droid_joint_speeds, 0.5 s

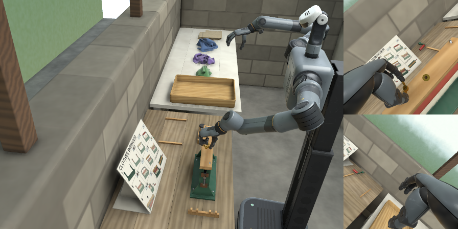R joints 99 145 -98 126 118 -41 -20, 426 -499 507, 27 6 -96, 94 21 28, 74, tips 17 1 124, 28 92 125, 6 92 125, -17 91 121. L joints 28 99 -64 130 25 -31 74, 488 308 268, 3 -2 -100, -99 14 -3, 16, tips 17 -24 124, 26 -69 125, 6 -44 67, -13 -42 60. Torso joints 826. Base. Camera 396 1559 1225, 18 -83 -53, -97 -22 2

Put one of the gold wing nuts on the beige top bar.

[0.00, 0.00, 0.00, 0.00, 0.00, 0.00, 0.00, 0.23, 0.000, 0.000, 0.000, 0.000, 0.000, 0.000, 0.000, 0.000, 0.000, 0.000, 0.000, 0.000, -0.29, 0.36, -0.03, -0.28, -0.47, 0.78, 0.29, 0.99, 0.000, 0.000, 0.000, 0.000, 0.000, 0.000, 0.000, 0.000, 0.000, 0.000, 0.000, 0.000, 0.000, 0.000, 0.000, 0.000]
